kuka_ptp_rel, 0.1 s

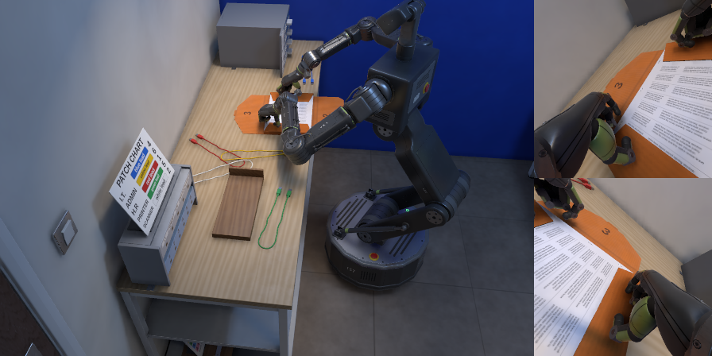R joints 85 24 -106 84 62 -40 46, 564 -21 11, -2 3 -100, 85 52 0, 27, tips 18 18 106, 16 76 107, 6 44 74, -10 40 66, -22 39 59. L joints 43 49 -56 111 29 -68 56, 515 207 14, 9 -4 -99, -100 1 -9, 27, tips 16 -18 106, 16 -76 108, 6 -44 74, -10 -41 66, -22 -39 60. Torso joints 372. Base. Camera -575 1599 1351, 45 -56 -69, -80 -60 -4

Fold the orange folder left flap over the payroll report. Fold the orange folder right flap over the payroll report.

R: PTP_REL {A1 -0.05, A2 0.20, A3 0.00, A4 -0.14, A5 0.23, A6 0.18, A7 -0.43}
R: GRIP(28.0)
R: SET_thumb({thumb_x -2.1, thumb_y -0.3, thumb_z 0.0})
L: GRIP(27.8)
